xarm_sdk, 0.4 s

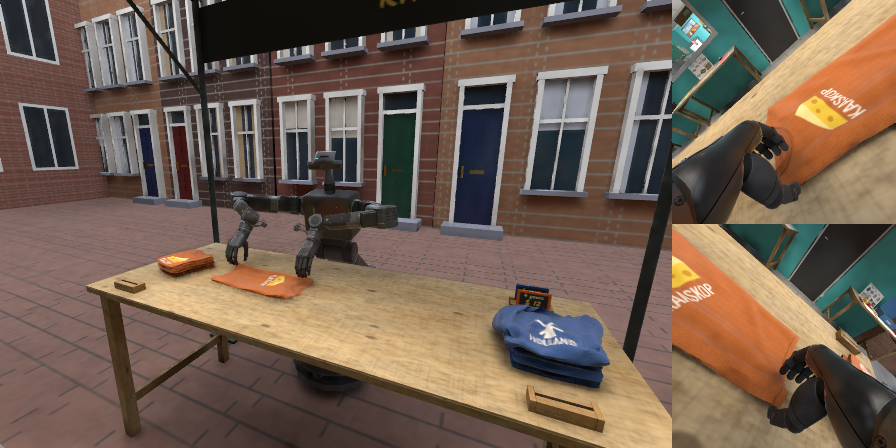R 494 -268 44, 0 0 -100, 100 0 0, 49, tips 15 15 124, 21 79 125, 4 79 125, -13 80 122, -27 82 109. L 496 91 48, 0 0 -100, -100 0 0, 49, tips 15 -15 124, 21 -79 125, 4 -80 125, -12 -80 122, -28 -82 109. Base. Camera 1568 746 545, -88 -41 -22, -42 91 0
right.set_servo_cartesian([493.8, -267.6, 44.3, -179.9, 0.1, 89.8])
right.set_gripper_position(436)
right.move_thumb(15.0, 14.9, 124.2)
right.move_index(21.2, 79.2, 125.4)
right.move_middle(3.8, 79.1, 125.0)
right.move_ring(-12.9, 80.5, 121.9)
right.move_little(-27.4, 81.9, 109.4)
left.set_servo_cartesian([495.6, 90.5, 47.5, 179.8, 0.0, -90.0])
left.set_gripper_position(435)
left.move_thumb(15.1, -15.0, 124.2)
left.move_index(21.1, -78.8, 125.2)
left.move_middle(4.1, -79.6, 125.4)
left.move_ring(-12.4, -80.3, 121.6)
left.move_little(-27.8, -81.9, 109.1)
base.move(0.0, 0.0, 0.0)

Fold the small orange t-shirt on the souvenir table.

right.set_servo_cartesian([493.4, -267.9, 24.1, -180.0, 0.0, 89.7])
right.set_gripper_position(441)
right.move_thumb(15.1, 14.3, 124.2)
right.move_index(21.2, 79.4, 125.2)
right.move_middle(3.8, 79.2, 125.0)
right.move_ring(-12.9, 80.3, 121.9)
right.move_little(-27.3, 81.8, 109.4)
left.set_servo_cartesian([491.8, 91.3, 25.0, 179.9, 0.0, -90.2])
left.set_gripper_position(441)
left.move_thumb(14.9, -14.6, 124.1)
left.move_index(21.1, -79.1, 125.2)
left.move_middle(4.1, -79.1, 125.3)
left.move_ring(-12.4, -80.9, 121.6)
left.move_little(-27.8, -82.4, 109.0)
